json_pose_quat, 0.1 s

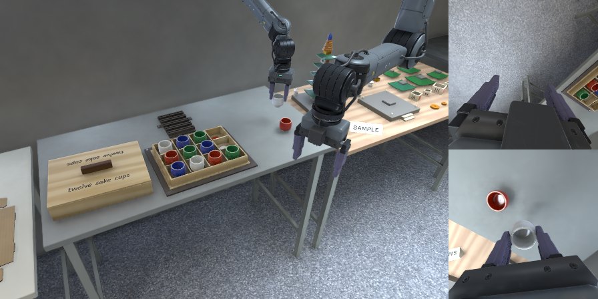R -66 -173 117, 0 0 -100, 34 -94 0, 49. L 415 207 268, 0 0 -100, 0 -100 0, 94. Base. Camera 1028 411 770, -62 -50 -61, -62 78 0
{"right": {"position": [-0.066, -0.173, 0.117], "rotation": [0.002, 0.985, 0.175, -0.002], "gripper": 0.049}, "left": {"position": [0.415, 0.207, 0.268], "rotation": [0.000, 1.000, 0.000, 0.000], "gripper": 0.094}, "base": [0.000, 0.000, 0.000]}

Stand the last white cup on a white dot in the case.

{"right": {"position": [-0.015, -0.179, 0.118], "gripper": 0.040}}
